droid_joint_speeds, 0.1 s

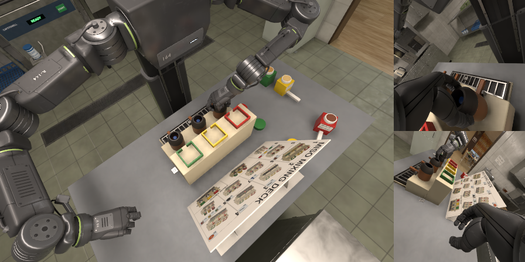R joints 83 83 -91 82 127 -72 -80, 448 -449 201, 0 0 -100, 34 94 0, 22, tips 13 22 104, 20 57 105, 6 56 105, -9 34 55, -18 33 50. L joints 67 40 -89 125 90 -58 -42, 300 19 138, 2 -1 -100, 50 87 0, 50, tips 13 -5 104, 20 -68 105, 5 -67 105, -8 -36 47, -18 -34 43. Torso joints 751. Base. Camera 626 -273 750, -43 22 -88, 62 78 -10

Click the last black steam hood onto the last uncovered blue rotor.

[0.00, 0.01, 0.00, 0.01, 0.00, 0.00, 0.00, 0.73, 0.000, 0.000, 0.000, 0.000, 0.000, 0.000, 0.000, 0.000, 0.000, 0.000, 0.000, 0.000, 0.000, 0.000, 0.000, 0.00, 0.00, 0.00, 0.01, -0.01, 0.00, 0.00, 0.32, 0.002, 0.020, -0.001, 0.003, -0.020, 0.000, 0.000, -0.020, 0.000, 0.000, 0.000, 0.000, 0.000, 0.000, 0.000, 0.001, 0.000, 0.000, 0.00]
